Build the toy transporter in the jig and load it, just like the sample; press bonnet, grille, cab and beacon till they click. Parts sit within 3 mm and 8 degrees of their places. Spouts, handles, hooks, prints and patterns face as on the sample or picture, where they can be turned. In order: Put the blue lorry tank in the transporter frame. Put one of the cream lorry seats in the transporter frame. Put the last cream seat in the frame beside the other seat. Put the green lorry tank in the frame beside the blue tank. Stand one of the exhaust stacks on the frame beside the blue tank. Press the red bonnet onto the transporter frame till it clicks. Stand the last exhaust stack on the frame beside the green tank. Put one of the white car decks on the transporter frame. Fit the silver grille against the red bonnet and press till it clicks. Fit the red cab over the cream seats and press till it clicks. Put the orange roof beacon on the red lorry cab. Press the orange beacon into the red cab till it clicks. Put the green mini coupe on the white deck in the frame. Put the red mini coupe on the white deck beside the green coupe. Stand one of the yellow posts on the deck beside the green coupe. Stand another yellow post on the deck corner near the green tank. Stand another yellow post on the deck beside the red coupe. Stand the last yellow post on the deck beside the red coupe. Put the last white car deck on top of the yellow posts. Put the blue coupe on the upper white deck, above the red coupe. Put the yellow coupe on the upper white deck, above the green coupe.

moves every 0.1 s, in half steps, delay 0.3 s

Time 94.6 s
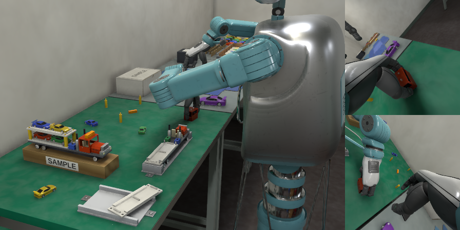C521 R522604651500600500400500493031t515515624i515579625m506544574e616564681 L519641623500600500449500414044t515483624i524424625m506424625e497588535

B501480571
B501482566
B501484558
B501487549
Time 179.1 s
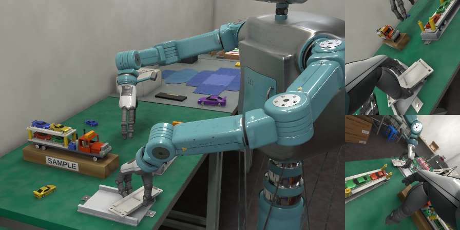C521 R467619536500600500495500400096t515488623i524605625m507606625e496577624 L477639467500600500578500437046t515484624i524423625m506423625e563573439

R455500569500520500500t500509499i500491499m500488500e509490549 L511424545500494500500e509450484
R440504591500524500500t500511500i500489500m500488500e513492559 L517416573500488500500
R430508604500526500500t500512500i500487500m500488500e517492561 L521422596500486500500
R425516611500528500500t500511500i500488500m500488500 L526448615502484499500
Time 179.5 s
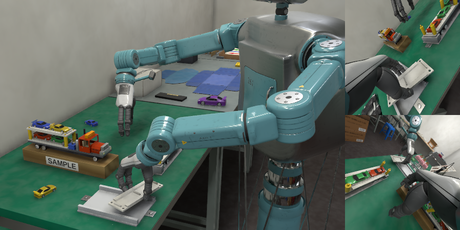C521 R462619543500600500488500401071t515505625i523591625m507592625e497576631 L478631470500600500579500438046t515484624i524423625m506423625e564567437

R425520611500528500500t500501500i500499500m500499500 L530472624502482499500
R427526609501528502500t501509499i500496500m500495499 L533490627502482499500
R425528608501530502500t500502500m500496500 L530496627502482499500
R427528609500530500500t500502500 L529498623502482499500
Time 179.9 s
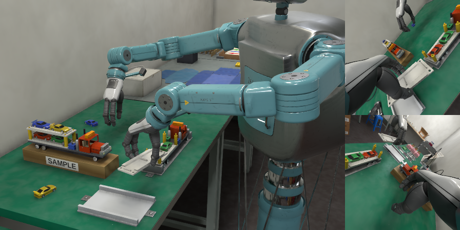C521 R450621561501600500471500404046t515517625i523577625m507578625e499575640 L482618487500600499584500445046t515484624i524423625m506423625e563559437

R427528609500528500500t500505499i500497500m500497500 L526502615503484501500
R429528606501528502500t501515497i500493499m500494498e498498501 L523510595501486502500e451510552
R434528595501526502500t500499500i500499500m500499500e493496490 L516520571500490500500
R446522577501522502500i500502500m500502501 L509524542500494500500
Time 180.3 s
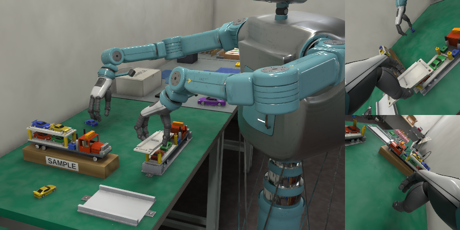C521 R434626584501600500452500412038t515521624i523574625m507574625e502576646 L489617513500600500590500456046t515484624i524423625m506423625e554558444

R461520557501516502500m500503501 L505524518502496499500
R478516532501510502500 L503516505
R490510514
hold
